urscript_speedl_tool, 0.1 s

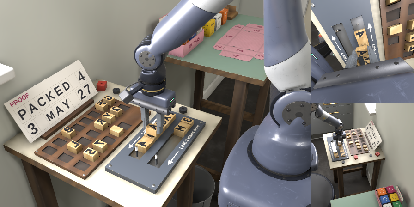R -13 545 676, 0 100 0, -86 -1 51, 33. Base. Camera 607, -1 57 82, 100 1 0

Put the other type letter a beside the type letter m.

speedl(in_tool([-0.108, -0.135, 0.016, 0.00, 0.00, 0.00]), a=5)
rq_move(198)
set_base([0.000, 0.000, 0.00])
